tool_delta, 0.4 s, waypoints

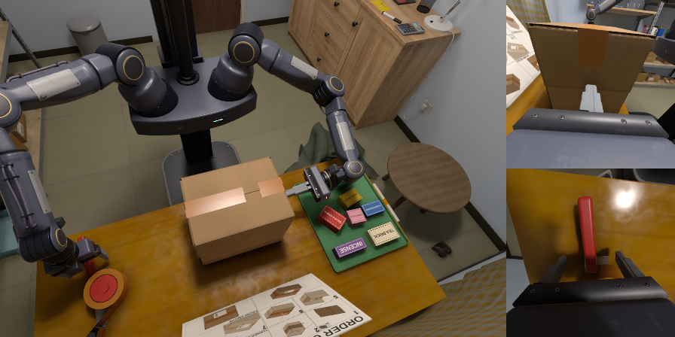R -437 870 178, 0 100 0, 86 0 51, 93. L 172 788 395, -93 20 -30, -30 0 95, 0. Base. Camera 918, 6 85 52, 100 -7 0

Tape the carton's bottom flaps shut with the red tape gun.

R498533444485498485514 L500500500500500500500 B500500500
